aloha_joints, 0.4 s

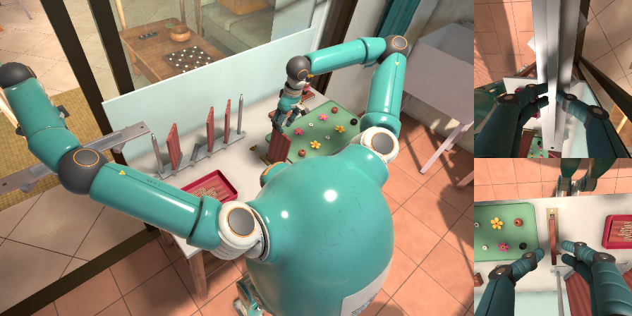R joints 125 78 -91 130 115 -81 -21, 337 -180 1059, 0 0 -100, -8 100 0, 25, tips 0 -22 146, 12 21 147, -12 20 146. L joints 116 73 -98 44 -62 107 -1, 525 469 1126, -11 -14 -98, 99 3 -12, 6, tips 0 11 145, 12 -12 146, -12 -12 147. Torso joints 464. Base. Camera -167 390 1746, 52 -38 -77, -54 -84 5
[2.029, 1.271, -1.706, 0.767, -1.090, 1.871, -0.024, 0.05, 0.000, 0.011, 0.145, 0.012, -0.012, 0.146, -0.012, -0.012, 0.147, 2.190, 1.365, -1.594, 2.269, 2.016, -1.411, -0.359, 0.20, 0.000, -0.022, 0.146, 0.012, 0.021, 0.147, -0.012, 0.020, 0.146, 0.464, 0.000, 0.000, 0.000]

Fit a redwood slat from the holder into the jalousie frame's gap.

[2.031, 1.270, -1.706, 0.766, -1.091, 1.873, -0.024, 0.00, 0.000, -0.020, 0.126, 0.012, 0.012, 0.133, -0.012, 0.018, 0.130, 2.127, 1.388, -1.606, 2.305, 1.961, -1.340, -0.361, 0.21, 0.000, -0.022, 0.146, 0.012, 0.022, 0.147, -0.012, 0.021, 0.147, 0.464, 0.000, 0.000, 0.000]
